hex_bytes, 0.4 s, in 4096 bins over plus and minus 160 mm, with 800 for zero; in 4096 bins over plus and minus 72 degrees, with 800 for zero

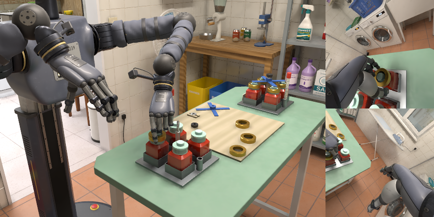R -166 270 625, 0 100 0, 96 0 -28, 96, tips 15 -12 123, 21 106 124, 4 106 125, -13 107 122, -28 104 102. L -22 447 848, 0 100 0, 10 0 99, 41, tips 15 -8 124, 15 -85 125, 6 -43 74, -10 -40 66, -22 -39 59. Base. Camera 557, 0 39 92, 100 1 0

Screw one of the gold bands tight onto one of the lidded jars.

8008008008008008000008008008008008008008008008008008008008008008007F47FB7FB7FC80845D917800800800800800800800800800800800800800800800800800800
